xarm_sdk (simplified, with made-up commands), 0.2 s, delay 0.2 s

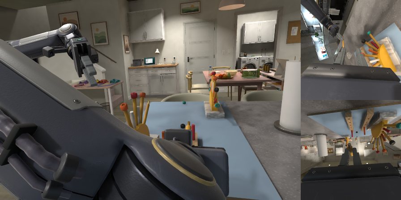R 396 -581 186, 86 34 -37, -37 93 -1, 11. L 449 -268 306, -28 -78 -56, 30 49 -82, 30. Base. Camera 136 -716 361, 76 60 -25, 60 -79 -7
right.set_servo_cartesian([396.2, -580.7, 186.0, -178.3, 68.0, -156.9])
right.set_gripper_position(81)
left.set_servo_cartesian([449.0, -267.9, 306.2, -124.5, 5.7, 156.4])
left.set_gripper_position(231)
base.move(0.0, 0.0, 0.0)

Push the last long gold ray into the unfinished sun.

right.set_servo_cartesian([390.7, -474.9, 207.9, -161.6, 75.0, -125.1])
right.set_gripper_position(2)
left.set_servo_cartesian([449.1, -267.8, 306.3, -124.5, 5.7, 156.4])
